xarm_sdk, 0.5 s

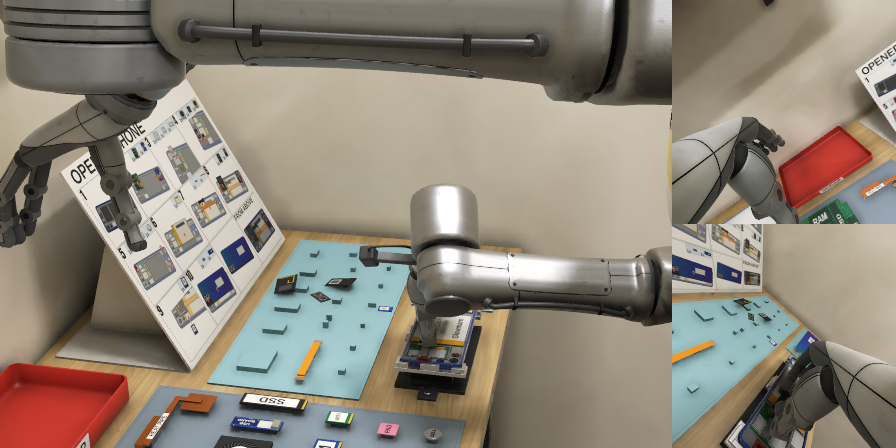R 387 -370 41, 0 -2 -100, 18 -98 2, 8, tips 17 34 122, 18 68 124, 7 47 80, -11 44 71. L 673 -26 310, 0 0 -100, -100 0 0, 104, tips 9 10 133, 25 -112 135, 6 -113 135, -11 -113 131. Base. Camera 195 876 736, 22 -89 -39, -97 -23 -2
right.set_servo_cartesian([386.5, -369.9, 41.3, 178.7, 0.0, 10.1])
right.set_gripper_position(65)
right.move_thumb(16.9, 33.5, 121.6)
right.move_index(18.3, 68.0, 123.6)
right.move_middle(6.6, 47.2, 80.0)
right.move_ring(-10.7, 43.6, 71.0)
left.set_servo_cartesian([672.6, -25.8, 309.9, 179.9, 0.1, -89.9])
left.set_gripper_position(850)
left.move_thumb(8.8, 9.9, 133.1)
left.move_index(24.9, -112.5, 134.8)
left.move_middle(6.5, -112.6, 135.3)
left.move_ring(-11.4, -113.2, 131.3)
base.move(0.0, 0.0, 0.0)

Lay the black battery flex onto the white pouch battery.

right.set_servo_cartesian([386.6, -370.3, 54.8, 178.9, 0.0, 10.6])
right.set_gripper_position(73)
right.move_thumb(16.5, 33.0, 122.0)
right.move_index(17.5, 68.0, 123.6)
right.move_middle(6.5, 47.3, 79.8)
right.move_ring(-10.6, 43.6, 71.1)
left.set_servo_cartesian([673.2, -25.7, 309.6, 179.8, 0.1, -89.9])
base.move(0.1, 0.0, 0.0)
